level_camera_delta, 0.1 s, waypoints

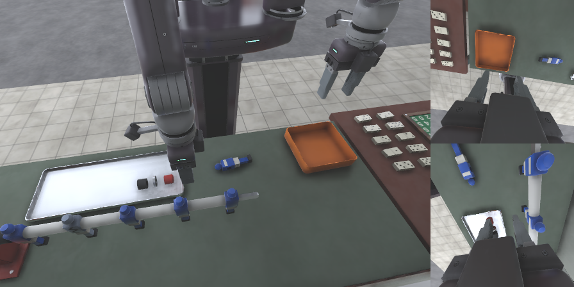R -76 431 268, 0 100 -1, 17 -1 -99, 45. L 295 336 435, 0 100 -1, -99 0 -16, 56. Base. Camera 1390, -1 78 63, 100 2 0

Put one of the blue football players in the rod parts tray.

R572470476500499499500 L500500500501500500500 B500500500
